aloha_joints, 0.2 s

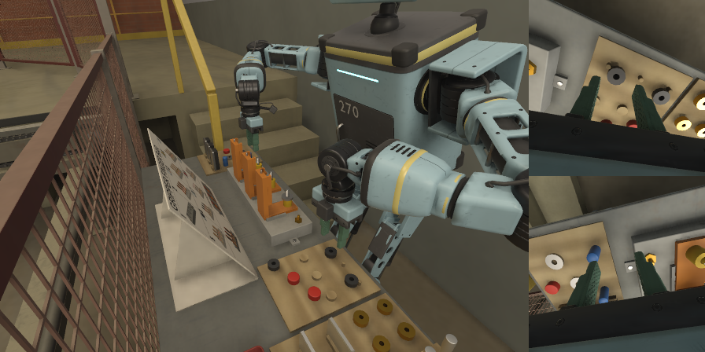R joints 114 65 -111 130 84 -77 65, 350 -280 87, 0 1 -100, -1 100 1, 47. L joints 87 59 -85 129 76 -88 80, 351 244 65, -1 1 -100, -17 99 1, 44. Torso joints 481. Base. Camera 683 643 546, -32 -79 -52, -92 40 -4
[1.525, 1.026, -1.482, 2.251, 1.330, -1.539, 1.392, 0.40, 1.982, 1.132, -1.930, 2.277, 1.459, -1.346, 1.141, 0.42, 0.481, 0.000, 0.000, 0.000]

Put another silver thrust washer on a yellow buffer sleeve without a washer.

[1.526, 1.026, -1.481, 2.251, 1.330, -1.540, 1.392, 0.40, 1.984, 1.264, -1.954, 2.227, 1.446, -1.342, 0.965, 0.42, 0.481, 0.000, 0.000, 0.000]
